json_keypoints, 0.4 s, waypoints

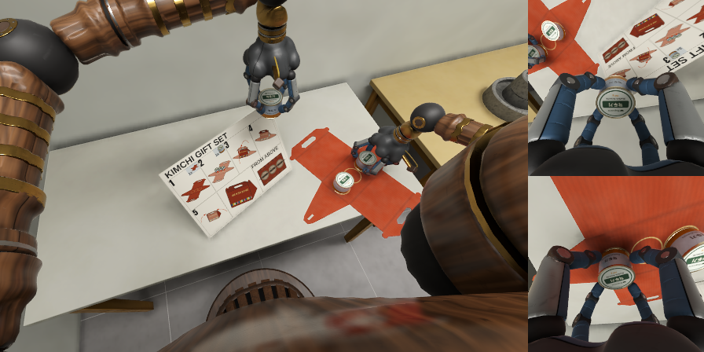R 463 -568 848, 20 13 -97, 56 80 22, 77, tips 0 -48 179, 46 0 179, 0 49 179, -48 0 179. L 582 -199 1146, 0 0 -100, -55 83 0, 61, tips 0 39 178, 40 1 178, 0 -41 178, -40 1 178. Base. Camera 99 -26 1622, 47 -15 -87, -31 -95 0
{"right": {"points": [438.4, -583.3, 964.3, 435.5, -606.4, 837.0, 489.8, -528.7, 858.8], "thumb": [0.0, -48.1, 179.0], "index": [46.4, 0.0, 178.5], "middle": [-0.3, 48.7, 178.8], "ring": [-47.8, 0.1, 179.5]}, "left": {"points": [581.6, -199.1, 1265.9, 559.2, -165.7, 1145.8, 604.0, -233.1, 1146.0], "thumb": [0.0, 39.5, 178.0], "index": [40.4, 0.6, 178.3], "middle": [0.0, -41.1, 177.9], "ring": [-40.1, 0.5, 178.2]}, "base": [0.0, 0.0, 0.000]}

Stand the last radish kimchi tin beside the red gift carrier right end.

{"right": {"points": [441.2, -585.1, 995.5, 423.3, -617.6, 866.5, 499.0, -527.0, 889.2], "thumb": [0.0, -59.8, 178.9], "index": [59.3, 0.0, 178.4], "middle": [-0.3, 60.0, 178.6], "ring": [-59.9, 0.1, 178.8]}, "left": {"points": [580.2, -224.2, 1265.9, 561.6, -196.4, 1146.0, 598.2, -251.8, 1145.8], "thumb": [0.0, 18.5, 168.7], "index": [9.4, 1.2, 163.3], "middle": [0.1, -11.2, 164.5], "ring": [-9.1, 0.3, 163.8]}}
